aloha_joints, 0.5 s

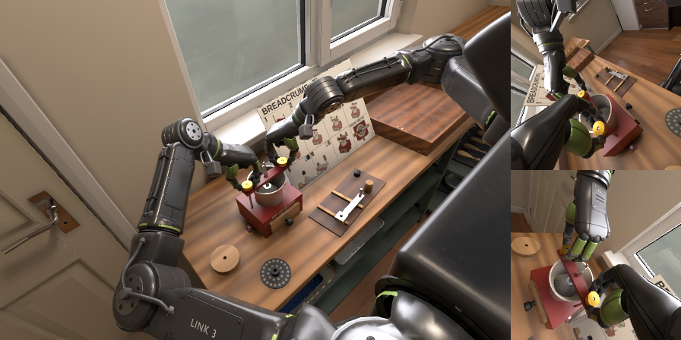R joints 94 38 -92 111 65 -62 49, 494 -60 178, 0 0 -100, 86 52 0, 20, tips 14 28 124, 24 63 126, 6 62 125, -10 41 57, -22 41 52. L joints 73 29 -60 83 100 -85 -49, 495 65 178, 0 0 -100, 16 99 0, 21, tips 15 -28 124, 25 -64 126, 6 -63 125, -10 -41 57, -22 -41 51. Torso joints 425. Base. Camera 63 296 682, 62 -38 -69, -62 -77 -13
[1.269, 0.500, -1.040, 1.441, 1.740, -1.481, -0.861, 0.21, 0.015, -0.028, 0.124, 0.025, -0.064, 0.126, 0.006, -0.063, 0.125, -0.010, -0.041, 0.057, -0.022, -0.041, 0.051, 1.637, 0.666, -1.612, 1.938, 1.142, -1.087, 0.851, 0.21, 0.014, 0.028, 0.124, 0.024, 0.063, 0.126, 0.006, 0.062, 0.125, -0.010, 0.041, 0.057, -0.022, 0.041, 0.052, 0.425, 0.000, 0.000, 0.000]

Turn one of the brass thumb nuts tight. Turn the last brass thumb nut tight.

[1.347, 0.306, -1.076, 1.109, 1.841, -1.834, -1.483, 0.06, 0.017, -0.039, 0.121, 0.023, -0.056, 0.123, 0.006, -0.057, 0.123, -0.010, -0.043, 0.056, -0.021, -0.041, 0.052, 1.648, 0.525, -1.626, 1.962, 0.975, -1.458, 1.484, 0.05, 0.018, 0.040, 0.121, 0.022, 0.055, 0.123, 0.006, 0.056, 0.123, -0.011, 0.042, 0.056, -0.022, 0.042, 0.051, 0.427, 0.000, 0.000, 0.000]
